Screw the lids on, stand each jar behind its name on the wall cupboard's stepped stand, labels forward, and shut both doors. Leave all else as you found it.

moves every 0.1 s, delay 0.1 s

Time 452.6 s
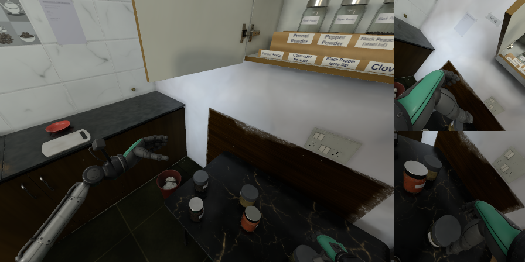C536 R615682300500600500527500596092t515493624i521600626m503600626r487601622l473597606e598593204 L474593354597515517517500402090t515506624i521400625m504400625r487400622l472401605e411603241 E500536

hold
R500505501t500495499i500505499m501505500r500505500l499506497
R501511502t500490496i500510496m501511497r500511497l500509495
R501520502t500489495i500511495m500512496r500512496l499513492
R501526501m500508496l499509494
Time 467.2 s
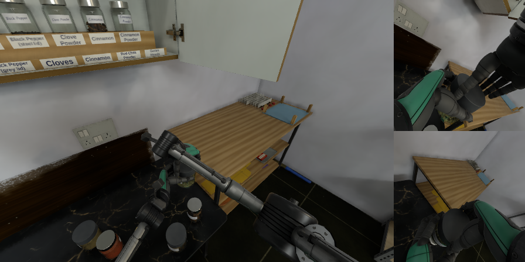C536 R489620357500600500550500587092t515493624i521600625m504599626r487593622l473593608e547587288 L489628357575526561563500422086t515505625i521405626m504403625r487405621l472409608e438612230 E500536

Rt500488495r501512499l500510495
Rt500489494i500502499r500510499l499509495
Rt500489495 L501498500
Rt501489495
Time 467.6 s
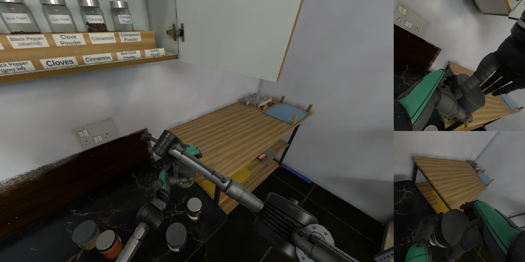C536 R490619358500600500550500586096t516487621i521608623m504608625r487608621l472605602e547587288 L489628357575526561563500423086t515505625i521405626m504403625r487405622l472409608e438612230 E500536

Rt502489496e503496504
Rt501489496
R499498499e504494505
R499494498t498490496e504493506
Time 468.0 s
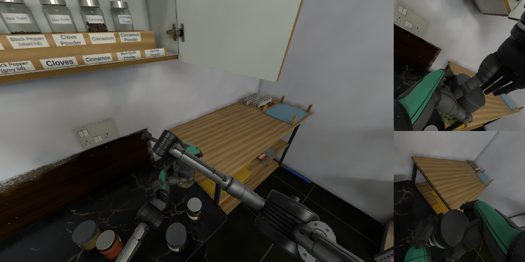C536 R490619358500600500550500586096t516484621i521608623m504608625r487609621l472606601e548586289 L489628357575526561563500422086t515505625i521405626m504403625r487405622l472409608e438612230 E500536

R499487497500500501500t501490495e505493506
R502478495502499503500t499491495e509497504
R507471495505498505500t502498498e517500502 L500497500
R514467492509498509500t501507504 L494494499500498500500
